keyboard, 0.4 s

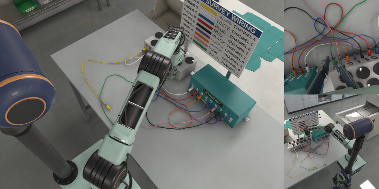R 133 1051 820, 0 100 0, -62 0 79, 20. Base. Camera 1134, -2 84 55, 100 2 0

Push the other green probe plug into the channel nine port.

> a72 r8 s67 e19 z9
